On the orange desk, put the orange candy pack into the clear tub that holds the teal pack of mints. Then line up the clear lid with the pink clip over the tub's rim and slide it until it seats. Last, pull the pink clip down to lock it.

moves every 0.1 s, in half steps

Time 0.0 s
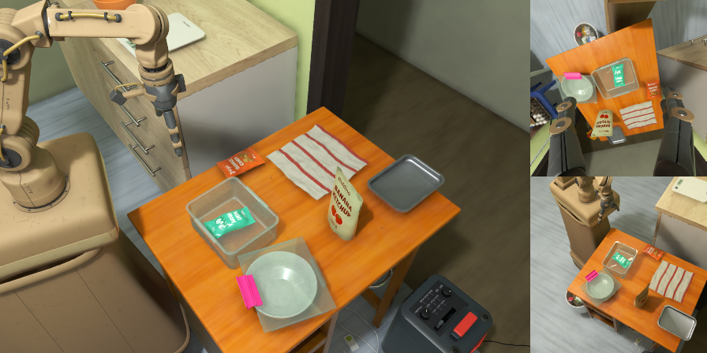C549 R447651415500600500462500592106t500437622i510562623m490562623e394596406

R502500499
R502504499
R502516499e500516500
R501530498e500532500
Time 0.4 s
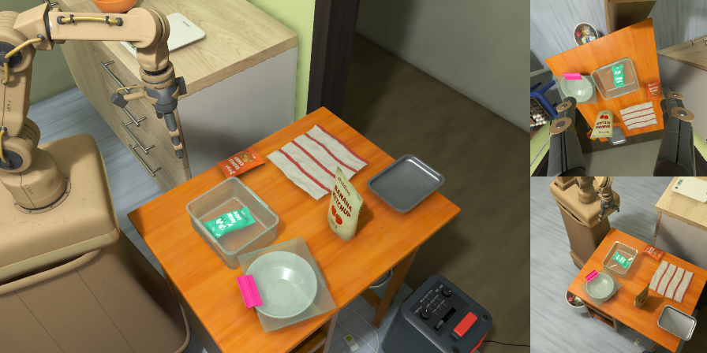C549 R447654415500600500462500592106t500437622i510562623m490562623e394597406

R501542498e500542500
R502552499e500542500
R502550499e500542500
R502546499e500542500
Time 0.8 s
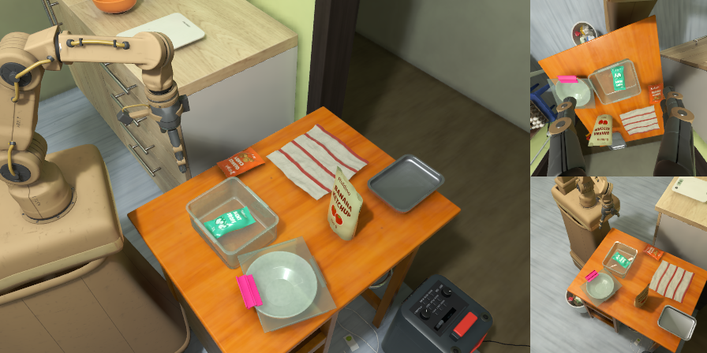C549 R447665415500600500462500592106t500437622i510562623m490562623e394606406

R502542499e500542500
R501542498e500540500
R501540498e500540500
R502540499e500540500
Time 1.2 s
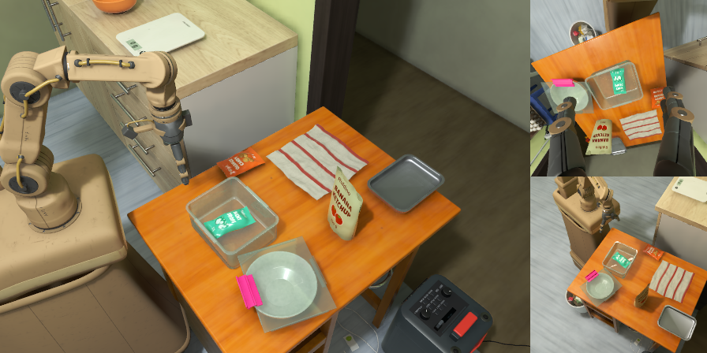C549 R447674415500600500462500592106t500437622i510562623m490562623e394616406

R502538499e500540500
R502536499e500540500
R502530499e500540500
R501520498e500532500
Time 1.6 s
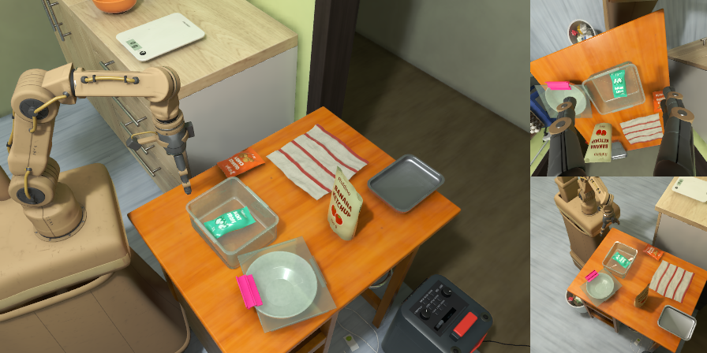C549 R447681415500600500462500592106t500437622i510562623m490562623e394624406

hold
hold
hold
hold
hold
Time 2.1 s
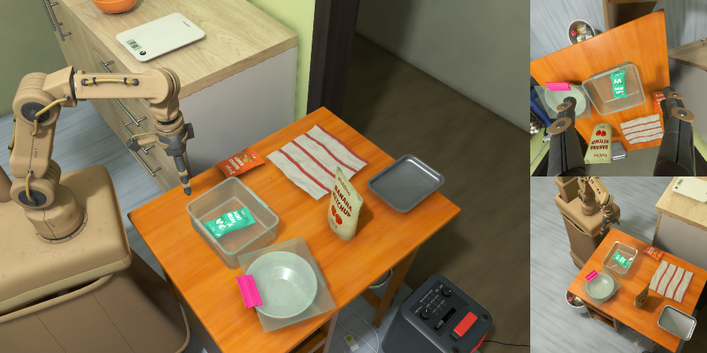C549 R447681414500600500462500592106t500437622i510562623m490562623e394626406

R504506507t500505500i500495500m500495500
R508514517502498499500t500510500i500490500m500490500
R515524531503496495500t500511500i500489500m500489500
R519536544504496493500t500506501i500499500m500499500
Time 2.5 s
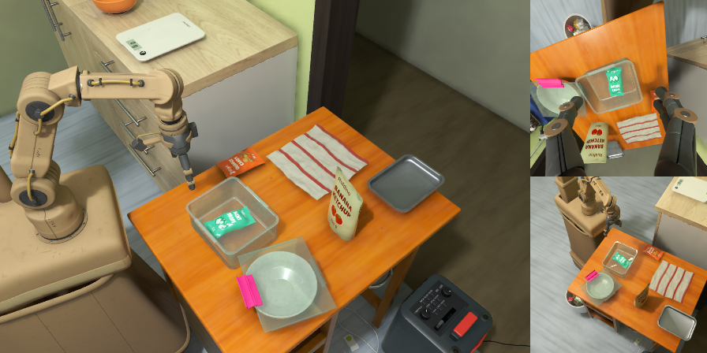C549 R449685420503600501460500592091t500447623i510552624m490552624e395627408

R525548560504496491500t500511502i500493502m500493502
R529556570507494489500t500499499i500497499m500497499
R530558576507492489500t500499498i500498499m500498499
R532560577507492487500t500499499i500499499m500499499
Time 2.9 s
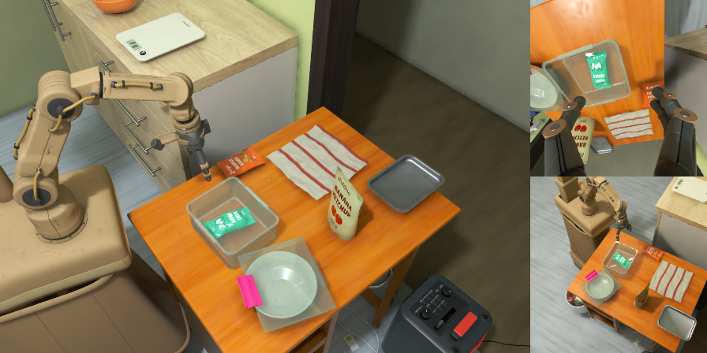C549 R455698436509599505456500590086t500449622i510549623m490549623e400630413

R531560578509494488500t500511501i500493501m500493501
R531560578509494488500t500501500i500499500m500499500
R532560577507492487500t500506500i500495500m500495500
R532560577507492487500t500496499i500503499m500503499
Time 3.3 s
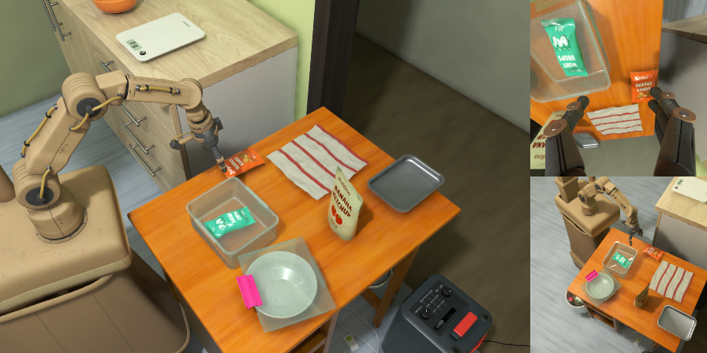C549 R462711453517598510451500587076t500455623i510545624m490545624e407637421

R532562577509494488500
R531566572509494488500
R528570567507494489500
R525574560507494489500t500499500
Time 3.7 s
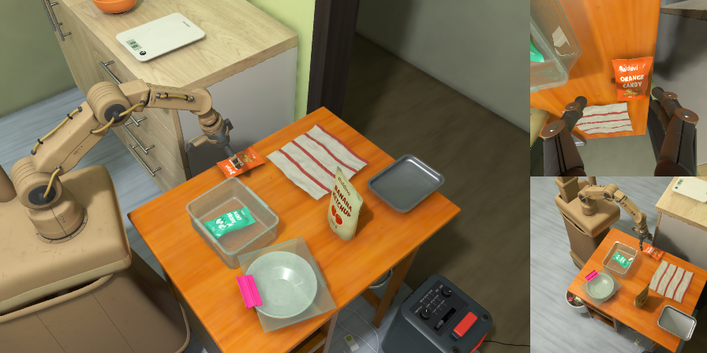C549 R468726469524596515447500585083t500451622i510548623m490548623e413649430

R522568549506494491500
R517556538506496493500
R512540526
R509524515503498497500
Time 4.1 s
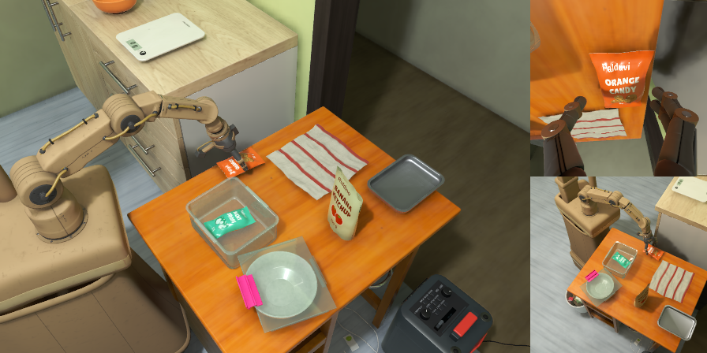C549 R471737476527594519445499584084t500450622i510549623m490549623e416661436

R505512505
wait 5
R501498498
hold
hold
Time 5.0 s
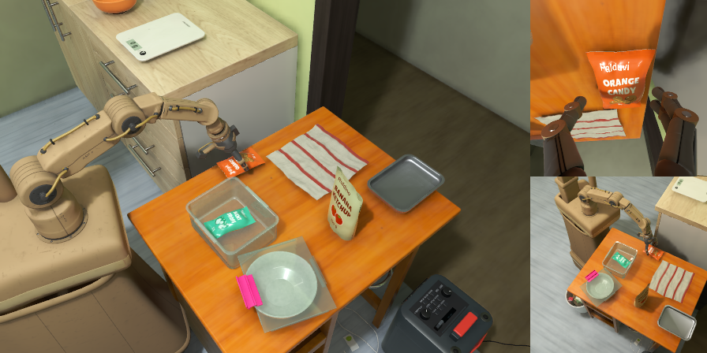C549 R471738477528594519445499583084t500450622i510549623m490549623e416663436

hold
R502506499
R504516501
R507526506500502500500
R509532506t500503500i500497500m500497500
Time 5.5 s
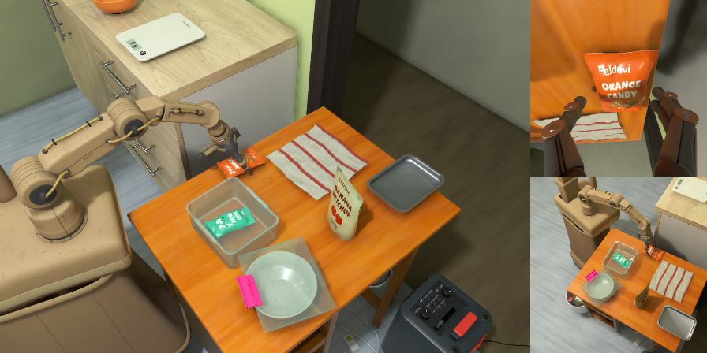C549 R472741477528594519445499584084t500450622i510549623m490549623e417666437

R507530504t500509500i500491500m500491500
R506520502t500512500i500488500m500488500
R504508501i500488500m500488500
Rt500506500i500495500m500495500
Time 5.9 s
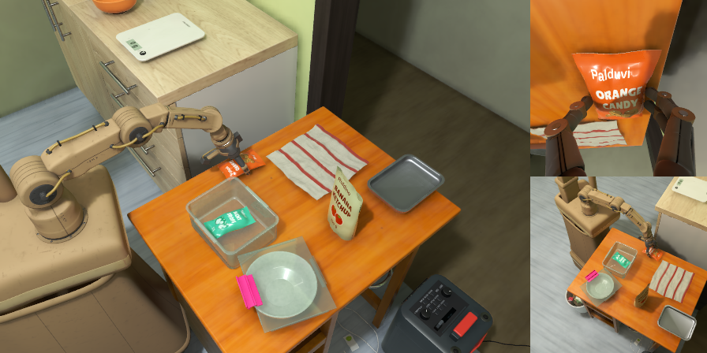C549 R473746478528594519445499584064t500460622i510539623m490538623e418672438

Rt500504500i500495500m500495500
Rt500502500i500499500m500499500
Rt500498500i500495500m500496500
Rt500502500i500493500m500493500
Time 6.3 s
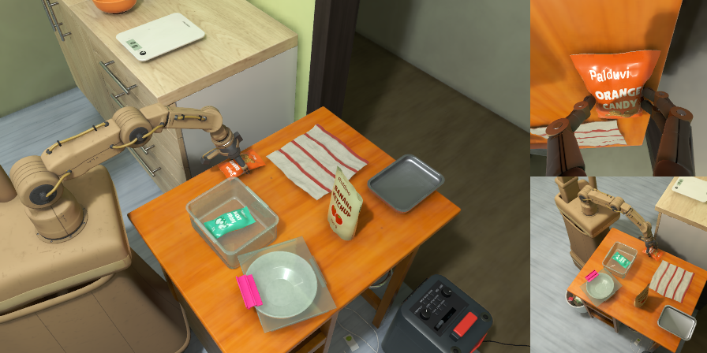C549 R473745478528594519445499584059t500462623i510536623m490536623e418672438

Rt500503500i500492500m500492500
Rt500505500
Rt500505499i500494499m500494499
Rt500505499i500494499m500494499
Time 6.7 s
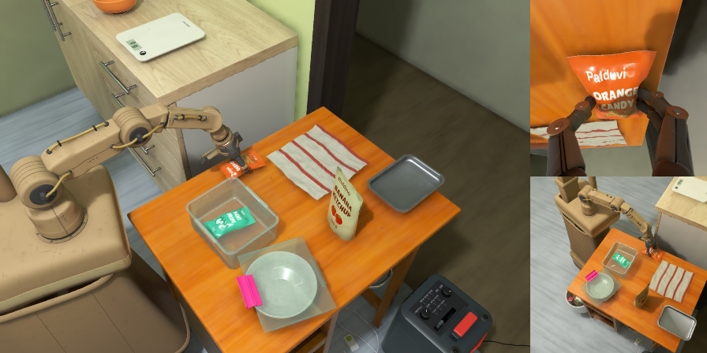C549 R473745478528594519445499584051t500464622i510530623m490529623e418672438

hold
Ri500496500
Rt500502500
Rm500498500
Rt500501500
hold
Rm500499500
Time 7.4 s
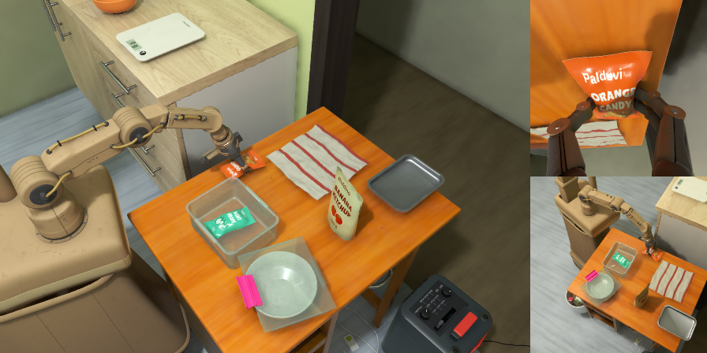C549 R473746478528594519445499584046t500466622i510527623m490526623e418672438

Ri500499500
R501494498
R499484496
R499470489500506500500
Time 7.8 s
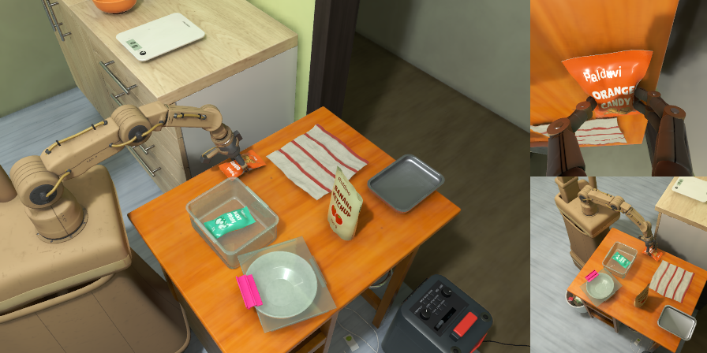C549 R473743478528594519446499584046t500466622i510527623m490525623e418670437

R499452479499514502500t500500501
R501434465499522502500
R500422452499528504500t500501500i500505500m500507500
R500422446499532504500t500500499i500507500
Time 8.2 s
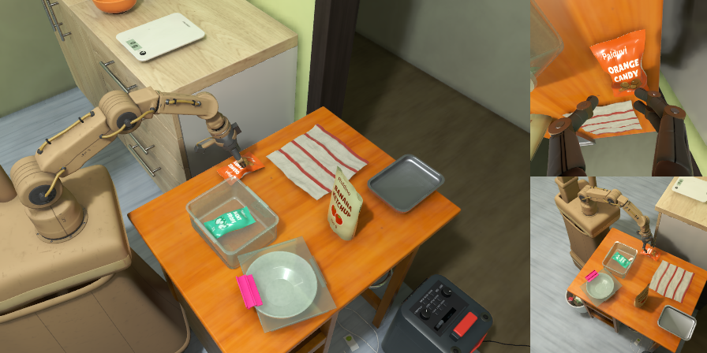C549 R473728470530595514462499592047t500467622i510528623m490528623e416658434

R501432449499532504500i500506500
R503450451498530506500
R502474453498530506500
R503490451499532504500
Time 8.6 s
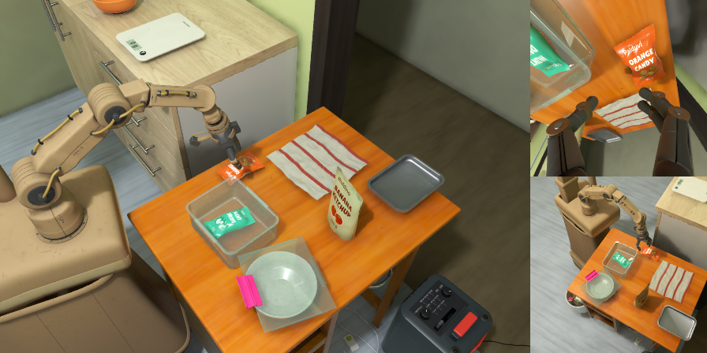C549 R473719459529596506484498599051t500466622i510532623m490532623e414649429

R502496445499534504500
R501498442499536504500
R501498440501536504500
R503500441501536504500
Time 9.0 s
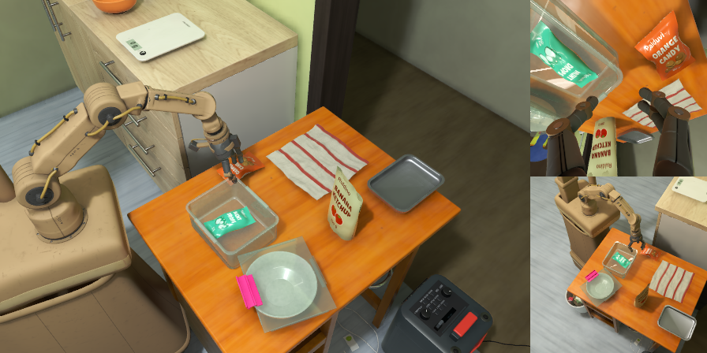C549 R473719447527596500511497599052t500466622i510532623m490532623e414645425

R503500441500538506500
R501498440500538506500
R501498440501536504500
R503498441501536504500
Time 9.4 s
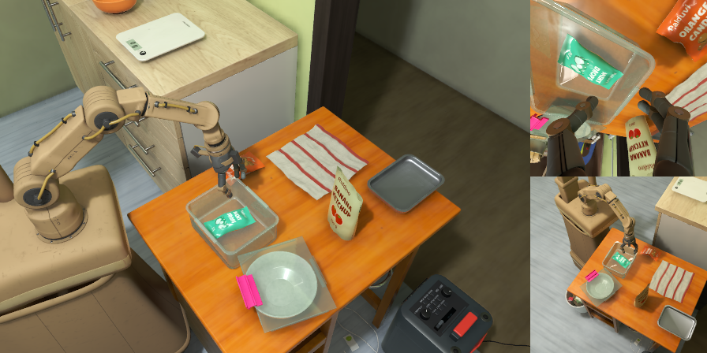C549 R473719434522597494539497592052t500466622i510532623m490532623e414644420

R503498441501536504500
R503500441501538504500
R503500441501538504500
R503500443501536504500
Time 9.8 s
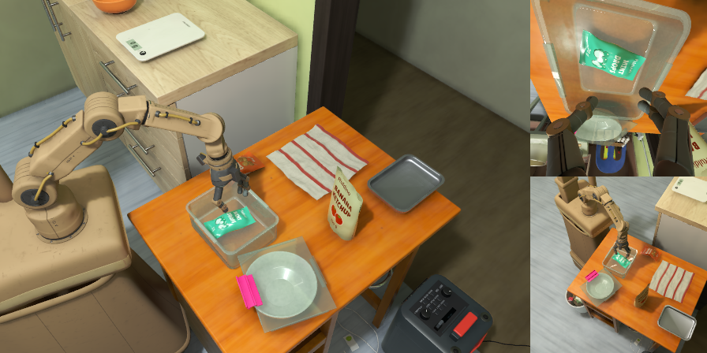C549 R473718421516598490563498577052t500466622i510532623m490532623e416644415

R502498447501532504500
R502498455499526504500
R502500469499520502500
R503500482499512502500
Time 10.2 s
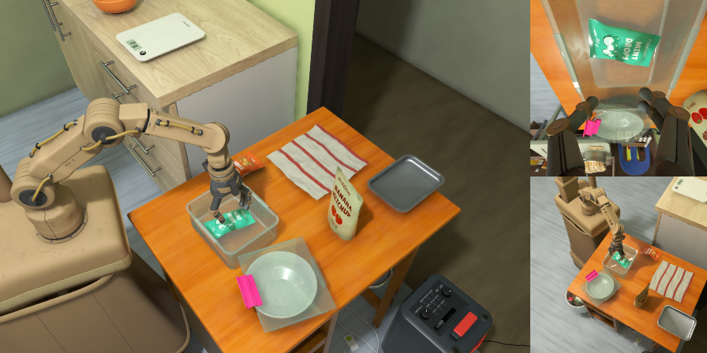C549 R473718412512599488576499565052t500466622i510532623m490532623e417644411

hold
hold
hold
R500500506500494500500t500495500i500506500m500506500
R500502515501488498500t500489500i500511500m500512500
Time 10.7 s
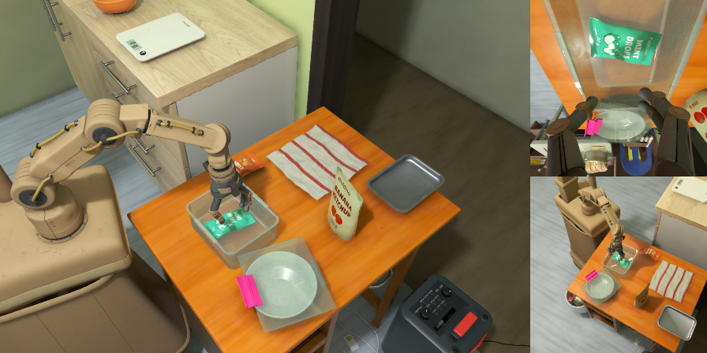C549 R474718413512599487576500565054t500465622i510533623m490533623e417645411

R499502529501480498500t500485500i500516500m500516500
R498502541501470498500t500486500i500515500m500515500
R498502547501466498500
R497504549501464498500
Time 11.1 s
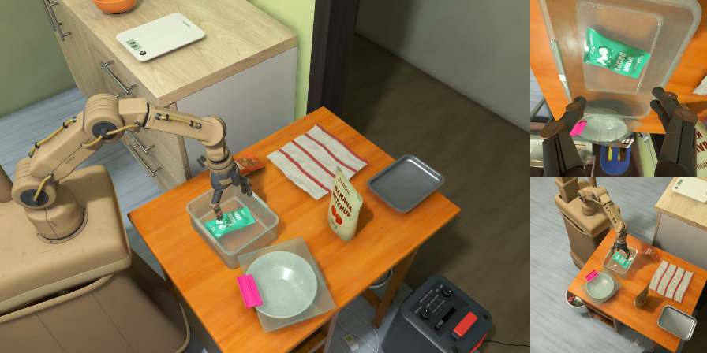C549 R473719421515598490561499579086t500449622i510550623m490550623e416644414

R497504549501462496500
R497502549501464496500
R497502549501464498500
R497504549501464498500
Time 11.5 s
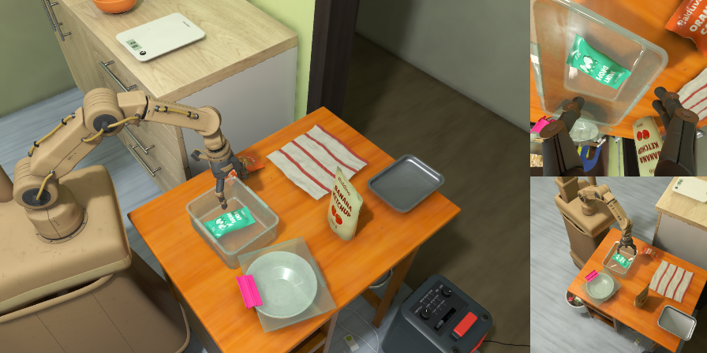C549 R473719432520598495536498593089t500448622i510552623m490551623e415644418

R498504547501464498500
R500504548503462497500
R499502549503462497500
R497502549501464498500
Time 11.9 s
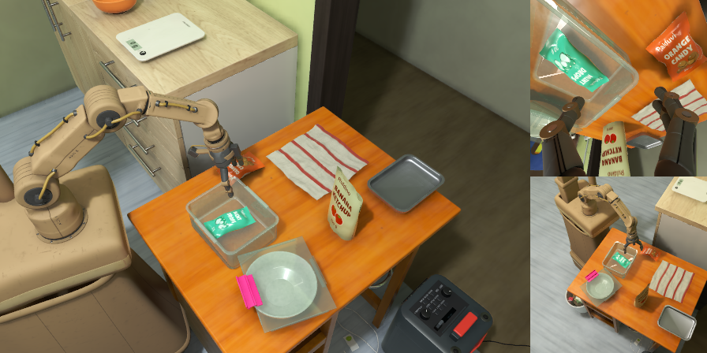C549 R472720444523597501509497600089t500448622i510552623m490551623e414645422

R497504549501464498500
R500504548501464496500
R500504548501464496500
R497506549501464498500
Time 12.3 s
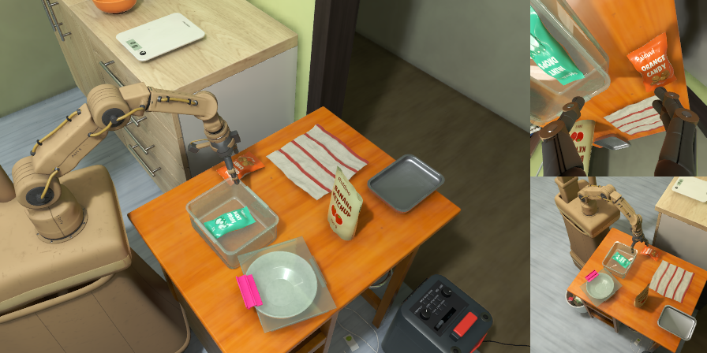C549 R472721455524597507481497598089t500448622i510552623m490551623e414648426

R497512549501464498500
R498522547502462499500
R500536548502464499500
R500548548503466497500
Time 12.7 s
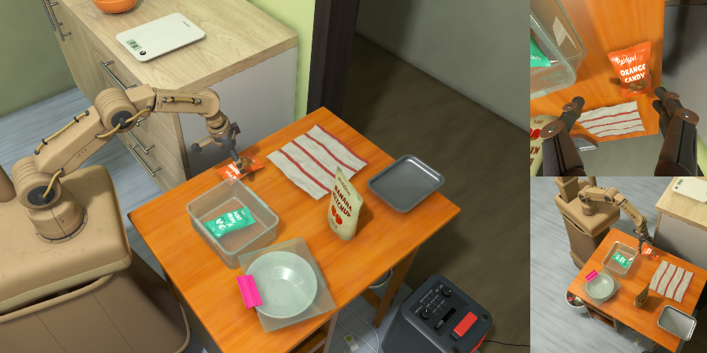C549 R471726466522597514455497589089t500448622i510552623m490551623e416654431

R500554539503470497500
R499554529502478499500
R499540518502486499500
R500526508500490500500
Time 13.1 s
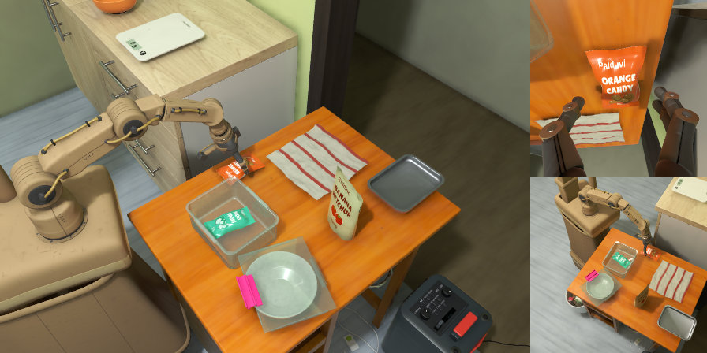C549 R471737473521596519440497580089t500448622i510552623m490551623e418663434

R501512502500496500500
hold
hold
R502506501
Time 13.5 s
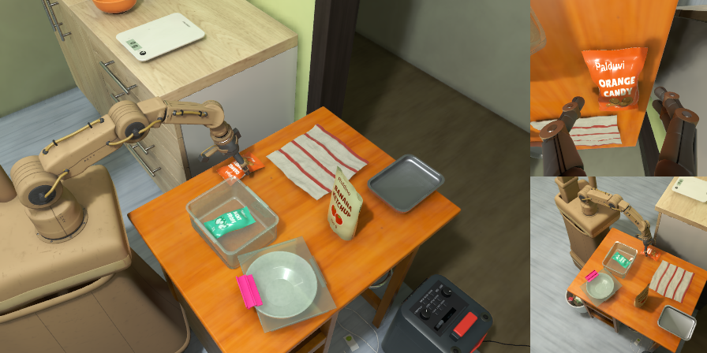C549 R471739474520596519438497579089t500448622i510552623m490551623e418665435

R503516503
R505526505
R506534508t500506500i500497500m500497500
R507530506t500512500i500492500m500491500
